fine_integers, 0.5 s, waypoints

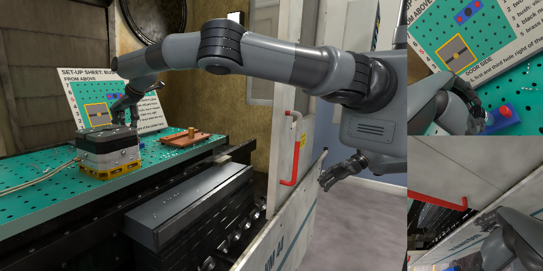R 214 -81 840, -37 92 -8, 78 27 -56, 96, tips 17 -13 122, 29 106 123, 6 107 125, -18 107 121. L 638 561 1029, -1 0 -100, -86 -51 0, 20, tips 17 -29 123, 25 -65 124, 6 -65 124, -13 -42 57. Base. Camera -203 789 1216, 81 -53 -25, -55 -83 -1
21431,-8056,83977,-12989,-10446,-4455,9600,1689,-1271,12193,2907,10606,12346,560,10709,12458,-1798,10689,12105,63831,56063,102864,-27299,15530,100,1960,1690,-2885,12302,2517,-6515,12431,560,-6476,12365,-1345,-4182,5701,0,0,0

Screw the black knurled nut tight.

21397,-8036,83982,-12990,-10472,-4475,9600,1682,-1267,12195,2905,10593,12350,560,10697,12462,-1797,10676,12109,63856,56198,103007,-29818,9934,77,2239,1693,-2775,12304,2517,-6615,12430,560,-6570,12364,-1350,-4122,5762,-3,3,3
